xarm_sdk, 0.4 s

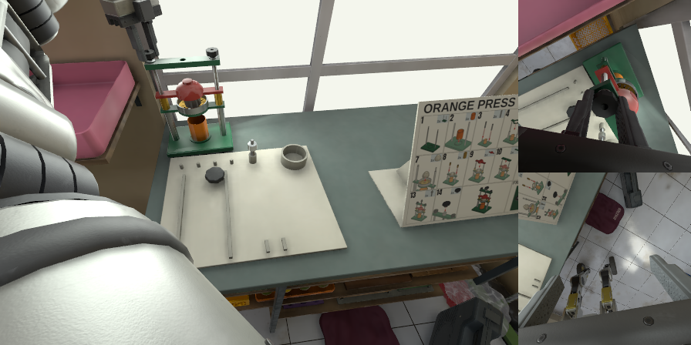R 505 -211 407, 0 0 -100, 0 -100 0, 110. L 382 668 295, 0 0 -100, 98 18 0, 29. Base. Head 41 48. Camera 99 52 540, 50 44 -74, 66 -75 0
right.set_servo_cartesian([504.8, -210.8, 406.6, -179.8, -0.1, 0.0])
right.set_gripper_position(850)
left.set_servo_cartesian([382.3, 667.8, 295.2, -180.0, -0.1, 100.5])
left.set_gripper_position(221)
base.move(0.0, 0.0, 0.0)
head.move(41.4, 48.0)

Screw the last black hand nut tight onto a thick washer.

right.set_servo_cartesian([505.1, -210.9, 406.9, -179.8, -0.1, 0.0])
left.set_servo_cartesian([382.4, 666.4, 294.1, -180.0, -0.1, 51.8])
left.set_gripper_position(143)
